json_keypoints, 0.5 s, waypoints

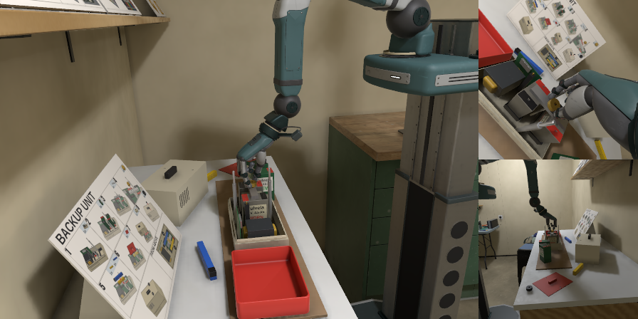R 533 25 145, 0 -2 -100, 100 6 0, 2, tips 1 35 124, 29 59 126, 6 44 70. Camera 785 1007 587, -20 -92 -35, -97 23 -5
{"arm": {"points": [533.2, 28.0, 265.3, 522.4, 24.4, 145.4, 544.2, 25.6, 145.4], "thumb": [1.0, 34.9, 124.1], "index": [29.4, 59.5, 125.6], "middle": [6.4, 44.0, 70.4]}}

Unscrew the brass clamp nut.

{"arm": {"points": [533.5, 28.1, 264.8, 515.1, 24.1, 144.9, 551.9, 26.2, 144.8], "thumb": [16.0, 24.5, 124.2], "index": [14.8, 69.5, 125.6], "middle": [6.4, 44.0, 70.5]}}
